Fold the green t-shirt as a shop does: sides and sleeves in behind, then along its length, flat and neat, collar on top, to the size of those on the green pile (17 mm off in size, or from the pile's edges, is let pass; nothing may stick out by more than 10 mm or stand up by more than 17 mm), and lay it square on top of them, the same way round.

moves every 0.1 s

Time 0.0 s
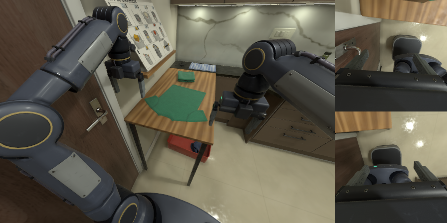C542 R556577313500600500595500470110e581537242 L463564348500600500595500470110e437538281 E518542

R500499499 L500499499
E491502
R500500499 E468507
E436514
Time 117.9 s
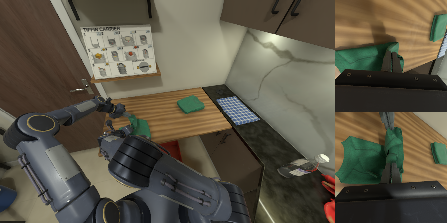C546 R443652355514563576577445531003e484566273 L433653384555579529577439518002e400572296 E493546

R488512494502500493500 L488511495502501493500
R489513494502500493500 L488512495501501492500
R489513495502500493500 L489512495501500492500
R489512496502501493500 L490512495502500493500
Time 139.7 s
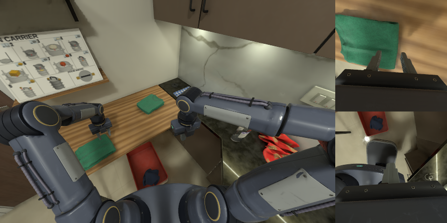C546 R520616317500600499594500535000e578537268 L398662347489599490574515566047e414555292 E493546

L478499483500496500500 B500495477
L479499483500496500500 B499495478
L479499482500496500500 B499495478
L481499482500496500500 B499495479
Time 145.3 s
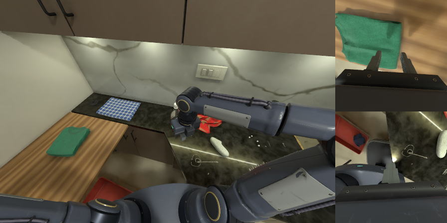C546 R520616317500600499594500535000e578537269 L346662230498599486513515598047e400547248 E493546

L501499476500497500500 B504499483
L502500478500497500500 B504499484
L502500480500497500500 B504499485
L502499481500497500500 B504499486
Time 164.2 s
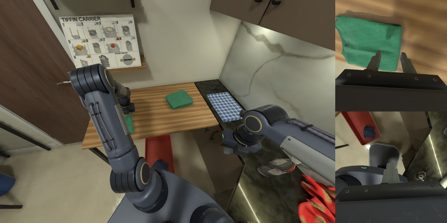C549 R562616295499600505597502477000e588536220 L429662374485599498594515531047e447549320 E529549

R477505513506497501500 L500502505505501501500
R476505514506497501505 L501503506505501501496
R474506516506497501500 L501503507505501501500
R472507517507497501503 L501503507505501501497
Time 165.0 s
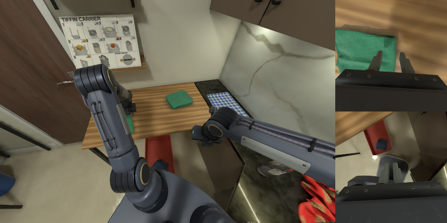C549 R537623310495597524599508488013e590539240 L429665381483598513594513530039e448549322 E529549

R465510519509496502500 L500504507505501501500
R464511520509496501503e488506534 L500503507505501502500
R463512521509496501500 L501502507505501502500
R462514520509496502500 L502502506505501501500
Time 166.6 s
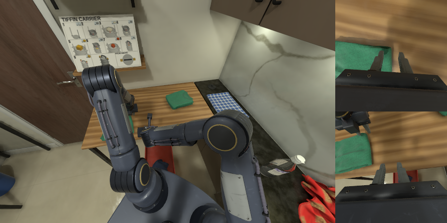C549 R468652346477572566597515519032e538558283 L430669387480595526595512529036e451551325 E529549

R465517516508497501500
R466517516508497501500
R467516514507497501500
R469515514507497501503
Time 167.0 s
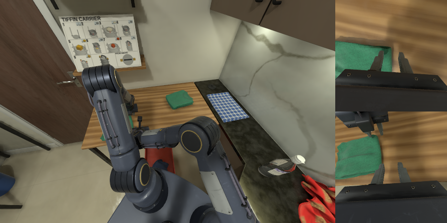C549 R453660353473565571596513525035e524570287 L430669387480595526595512529036e451551325 E529549

R472514513507497501500
R474513512506498501500
R476512511505498501500
R480510509505498501500
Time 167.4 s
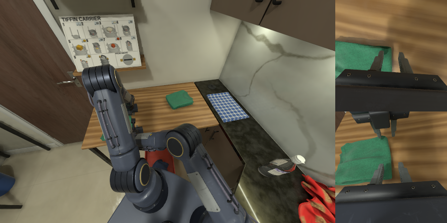C549 R441667358469559575595512529035e515581289 L430669387480595526595512529036e451551325 E529549

R489505505
hold
hold
R501499499
hold
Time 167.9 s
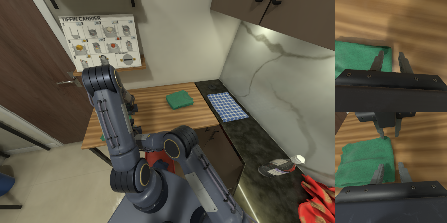C549 R439668359469557576595512530035e513584289 L430669387480595526595512529036e451551325 E529549

hold
hold
L501499498
hold
R501499499
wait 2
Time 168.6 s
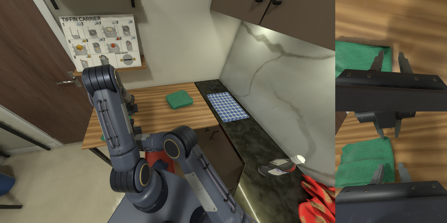C549 R439668359469557576595512530035e513584289 L430669387480595526595512529036e451551325 E529549

R501501498 L500500499
R501503498 L500503499
R500505499 L500505498
R500506499 L500505498
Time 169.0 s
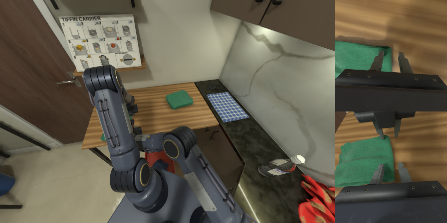C549 R439670359469557576595512530035e512585289 L430671387480595526595512529036e451552326 E529549

R500506498 L500506498501499500500
R500506498 L500507499
R500507499 L500507499
R501507499501499501500 L500506499
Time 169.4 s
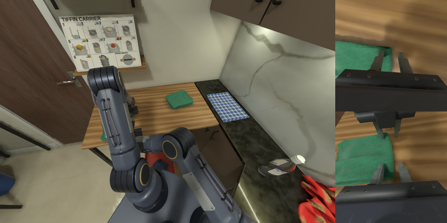C549 R439673359469557576595512530035e511588289 L430674387480594526595512530036e452554328 E529549

R501507499 L500506499
R501506499 L500506498
R500504498 L500505498
R500503498 L500504498
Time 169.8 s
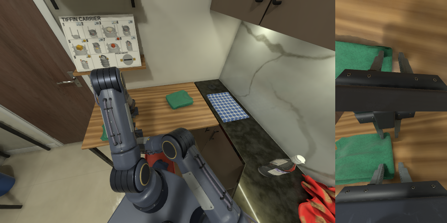C549 R439676359468556576594513531035e511590290 L430677387480594526595512530036e452555330 E529549

R500502498
L500500499
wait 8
R501500499
R501501499 L500500499
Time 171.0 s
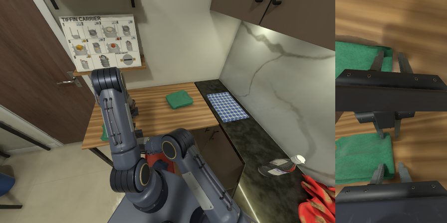C549 R439676359468556576594513531035e511590290 L430677387480594526595512530036e452556330 E529549

L500501499
R500501499 L501502499
hold
R500502499
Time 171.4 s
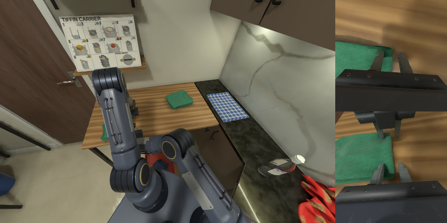C549 R439676359468556576594513531035e511591290 L430678387480594526594512530036e453556331 E529549

R501502499500500499497 L500501499500500500496
R500501498
L499501499500500500493
R499502498499500500496 L499501498
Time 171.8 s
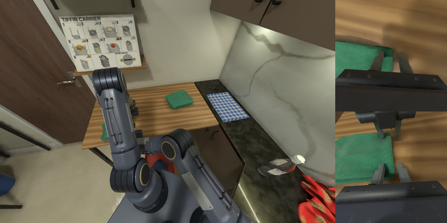C549 R438676359468556576594513531030e510591290 L429678387479594526594512530031e453556331 E529549

R499502498499500500493 L498501498500500500489
R499502498
R500502498500500499495 L500502498500500499497
R499502498 L499502498
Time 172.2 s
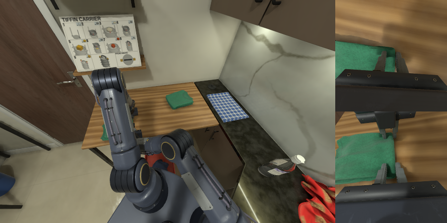C549 R438676359467556576594513531021e510591290 L428678387479594526594512530022e452556331 E529549

R499502498500500499497 L498501498500500500495
R499502498
R499503498499500499495 L499502498500500500496
R499502498 L498502498
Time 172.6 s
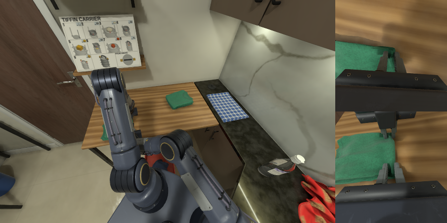C549 R437676359468556576594512531016e509591290 L428678387479594526594513530015e452556331 E529549

R498502498499500500495 L498502497500499499495
R498502497 L498502497
R498503497500500500496 L498502498500500500496
R498502497 L497502497
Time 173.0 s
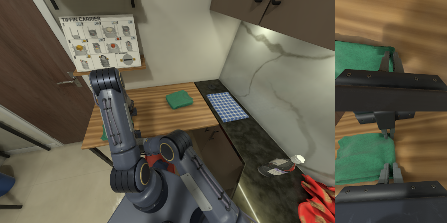C549 R436676358468556577594513530010e509591290 L427677386479594526594513531008e451556331 E529549

R498502497499499499497 L498502497500500500497
R498503497
R499503497 L499502499
R499502497
hold
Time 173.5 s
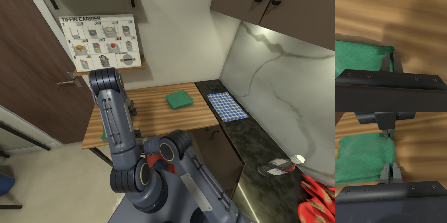C549 R436676358468556576594512531007e509591289 L426677386479594526594512531006e451556330 E529549

L499501498
hold
L500502498500500500490
hold
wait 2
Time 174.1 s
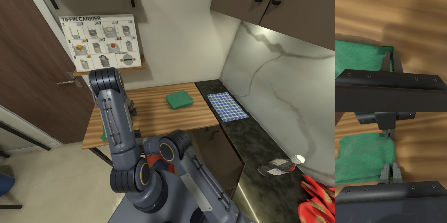C549 R436676358468556576594512531007e509591289 L426677386479594526594512531005e451556330 E529549

hold
hold
hold
hold
hold
hold
R500502497
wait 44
R499499498 L499498499
R499495498 L499494499
R499491497 L499491499
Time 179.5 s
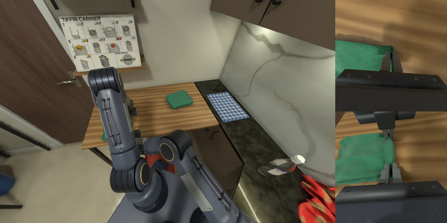C549 R436675358468557576594512531007e509590289 L426676386479594526594512531004e451555329 E529549

R499488497 L499488498
R498486498500500500490 L499485498
R498485498 L499484499
R499483498 L499484499
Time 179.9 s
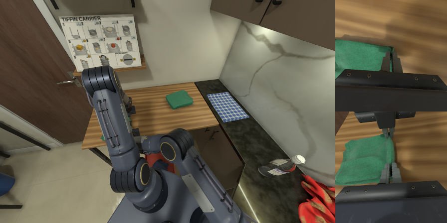C549 R435669357468557576594512531005e510587288 L426671386479594526594512531004e450552325 E529549

R500483498 L499484499
R499483499 L499483499
R499484498 L499483498
R499484498 L499483498
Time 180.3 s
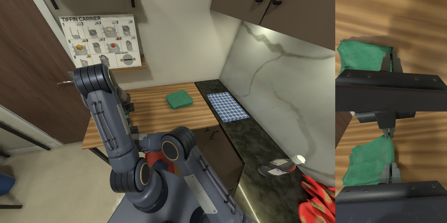C549 R435663357468557576594512531005e511583287 L425664385479594526594512531004e449548320 E529549

R499483498 L499483498
R499484498 L499483499
R499485498 L500484499
R499486499 L500486499
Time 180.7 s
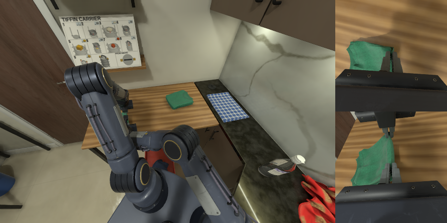C549 R434656357468557576594512531005e513579286 L425657385479594526594512531004e448546316 E529549

R500487499 L499487499
R500489498 L499489498
R500490498 L500490498
hold
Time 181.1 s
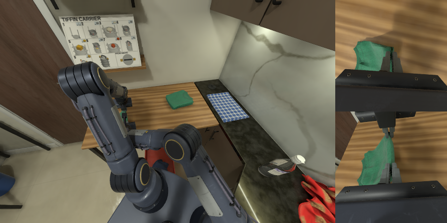C549 R433651357468557576594512531005e514577285 L424652385479594526594512531004e448544313 E529549

L500498499
hold
hold
hold
hold
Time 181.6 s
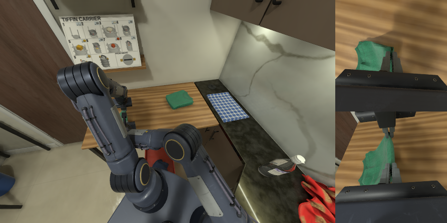C549 R433651357468557576594512531005e514577285 L424652385479594526594512531004e447544313 E529549

R501492499 L501493499500499499500
R501486499500500499500 L501487499
R501482499 L501483498500500499500
R501482499 L501482498
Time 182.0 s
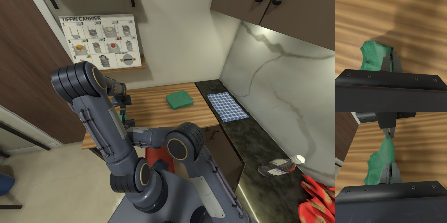C549 R434645357468557576594511531005e515574285 L424647385480595526594511531004e447542310 E529549

R501482499500500499500 L501481499500500499500
R501480499 L501480500
R501480498501500498500 L501480499501500498500
R501479499 L501479499501500498500
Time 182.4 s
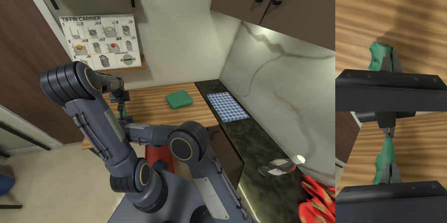C549 R434637357469558576595509531005e517571283 L424638385483595526595509531004e446540305 E529549

R501478499501500498500 L501478498501500498500
R502478499501500498500 L502478499501500498500
R501478498501500497500 L502478499501500497500
R502478499501500497500 L502477499501500497500
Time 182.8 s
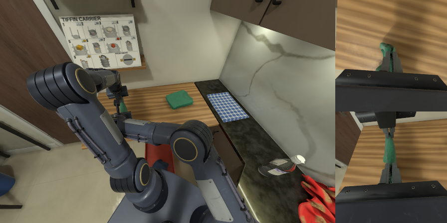C549 R434628357472558576595505531005e518568282 L425629385486595528595505531004e445539300 E529549

R504476500501500497500 L504476500501500497500
R507475500501500496500 L507476501501500496500
R509475501502500495500 L509475501501500495500
R511475502502500495500 L511475501502500495500
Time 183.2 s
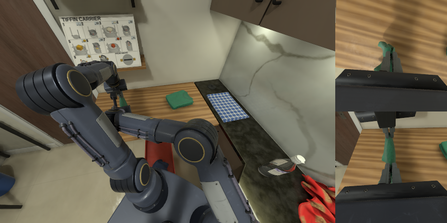C549 R437618358475558578595499532005e520564280 L428619386492595529595498531004e445537296 E529549

R513478502502500495500e507495500 L513478502502500495500
R514481502502500494500e507496500 L514481503502500494500
R515486503503500493500e505496499 L515486504502500493500
R516490504503500493500 L516489504503499493500
